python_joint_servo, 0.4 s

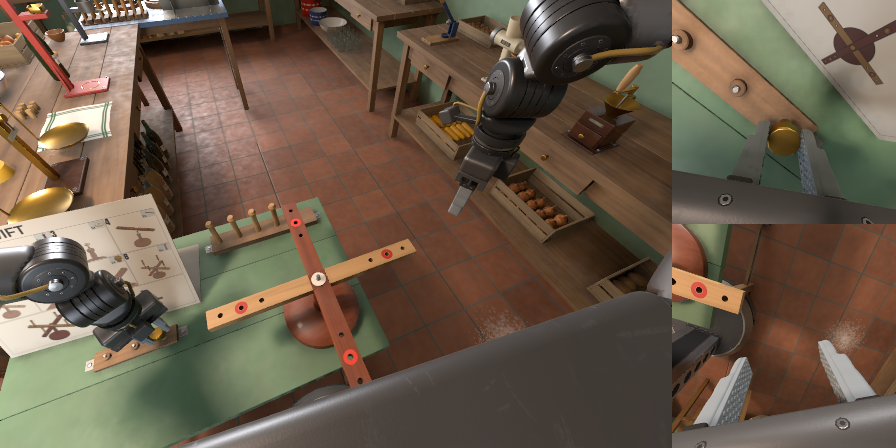R joints 131 54 -125 132 -74 17 125, 399 -357 312, 0 0 -100, 61 -79 0, 65. L joints 85 45 -124 112 -56 -16 8, 413 327 41, -1 0 -100, 58 -81 0, 28. Torso joints 815. Base. Camera 121 -21 703, 58 -17 -80, -28 -96 0
right.servo_j([2.284, 0.938, -2.189, 2.296, -1.289, 0.289, 2.187])
right.gripper.move(0.065)
left.servo_j([1.482, 0.787, -2.164, 1.952, -0.974, -0.283, 0.146])
left.gripper.move(0.028)
torso.move(0.815)
base.move(0.000, 0.000, 0.000)

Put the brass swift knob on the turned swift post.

right.servo_j([2.285, 0.940, -2.190, 2.298, -1.289, 0.288, 2.187])
left.servo_j([1.535, 0.804, -2.147, 2.014, -1.021, -0.270, 0.200])
left.gripper.move(0.018)
